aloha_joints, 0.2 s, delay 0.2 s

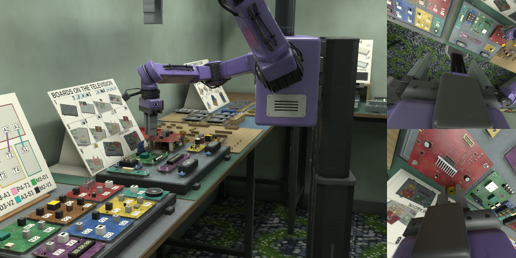R joints 68 43 107 102 -66 -117 -121, 497 -158 898, 0 0 -100, -60 80 0, 21. L joints 153 41 66 93 10 -139 102, 408 196 1287, 0 0 -100, 0 -100 0, 94. Torso joints 749. Base. Camera 133 1513 1275, 12 -97 -21, -99 -13 1
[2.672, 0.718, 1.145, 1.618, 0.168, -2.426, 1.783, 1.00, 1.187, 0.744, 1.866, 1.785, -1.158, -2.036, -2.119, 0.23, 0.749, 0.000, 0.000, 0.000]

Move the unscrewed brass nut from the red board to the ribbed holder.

[2.675, 0.720, 1.145, 1.620, 0.169, -2.426, 1.785, 1.00, 1.200, 0.747, 1.865, 1.797, -1.139, -2.048, -2.107, 0.00, 0.749, 0.000, 0.000, 0.000]
